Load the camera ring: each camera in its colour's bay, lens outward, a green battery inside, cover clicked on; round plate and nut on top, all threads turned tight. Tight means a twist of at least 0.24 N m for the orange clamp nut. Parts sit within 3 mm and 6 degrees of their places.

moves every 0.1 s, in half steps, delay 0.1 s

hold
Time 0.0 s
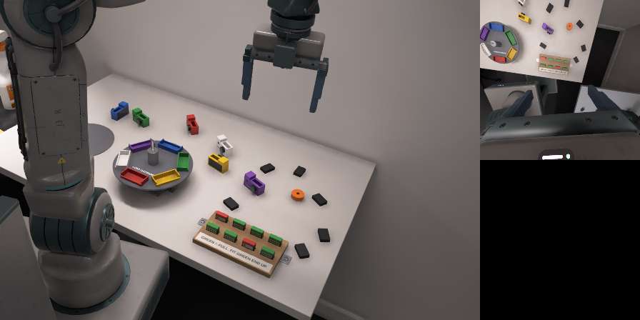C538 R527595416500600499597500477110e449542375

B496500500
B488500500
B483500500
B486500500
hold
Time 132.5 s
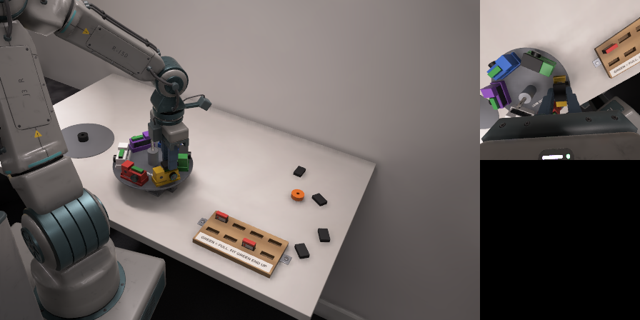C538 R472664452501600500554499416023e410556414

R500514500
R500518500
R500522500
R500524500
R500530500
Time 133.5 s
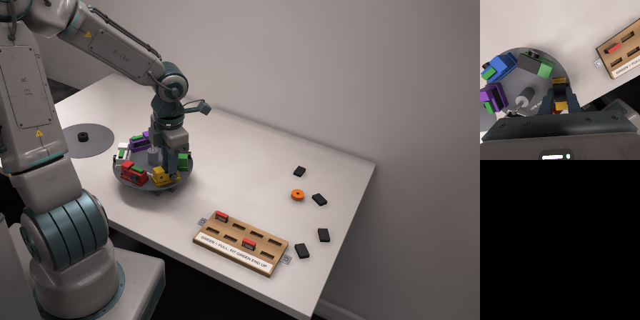C538 R472667452501600499554499416023e411557416

R500490500e494498494
R500490500e498496496
R500494500e499496497
Re500498500
hold
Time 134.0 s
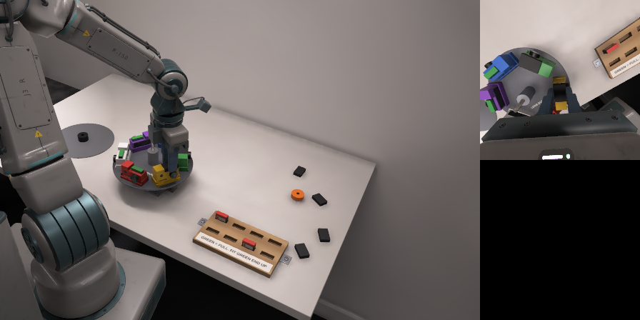C538 R472665452501600499554499416023e410556415

hold
hold
R500504500
R500508500
R500508500
R500504500502500501512
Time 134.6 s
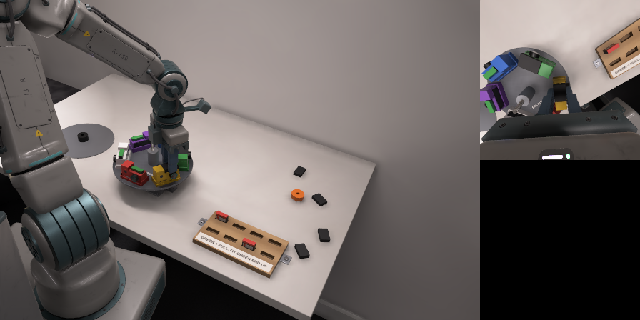C538 R472666452501600499554499416023e410557416

R500502500
hold
hold
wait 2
R503484499
R510468504
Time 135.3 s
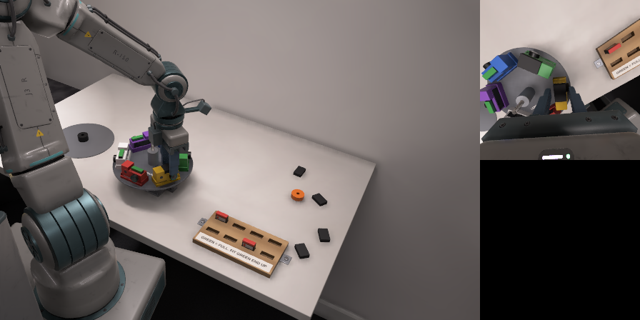C538 R472666452501600500554499416035e411556415

R535462515500494500500
R565470528500488500504e535506534
R596486540500486500500
R610498547500486500500
R617508551500486500500
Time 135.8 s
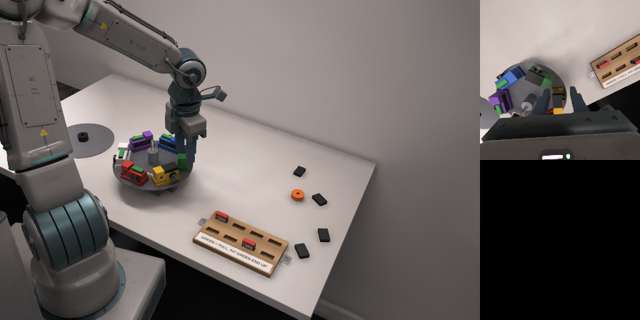C538 R490660459500600499561499421039e421558424

R618514549500484500500
R616518548500484500500e584550577
R616522548501486498500e585556571
R615528550501486498500e589560561
R614532549501486498500e594562553
